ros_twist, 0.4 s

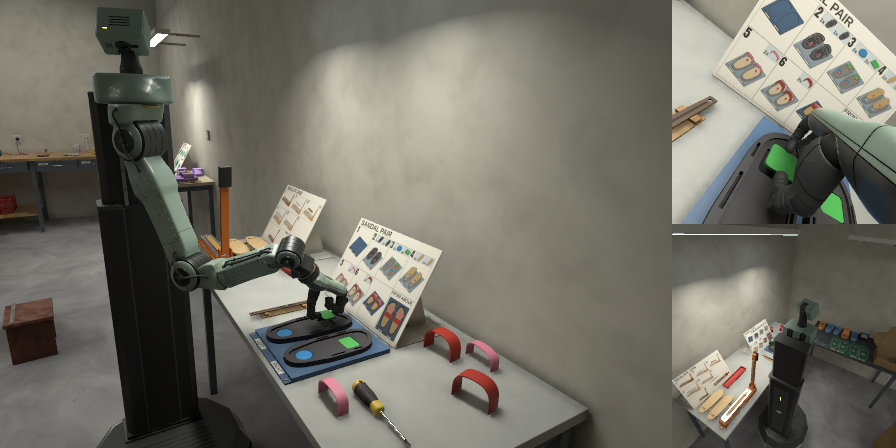R 426 426 39, -1 0 -100, 2 100 0, 20, tips 23 29 129, 23 83 130, 8 53 78, -13 50 69. Base. Camera 1456 -144 644, -84 48 -26, 50 87 1

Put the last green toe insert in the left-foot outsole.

twist: {linear: {x: -0.001, y: 0.000, z: -0.038}, angular: {x: 0.00, y: -0.03, z: 0.00}}
gripper: {position: 0.005}
thumb: {thumb_x: 0.000, thumb_y: 0.000, thumb_z: 0.000}
index: {index_x: 0.000, index_y: 0.000, index_z: 0.000}
middle: {middle_x: 0.000, middle_y: 0.000, middle_z: 0.000}
ring: {ring_x: 0.000, ring_y: 0.000, ring_z: 0.000}
cmd_vel: {linear: {x: 0.000, y: 0.000}, angular: {z: 0.000}}
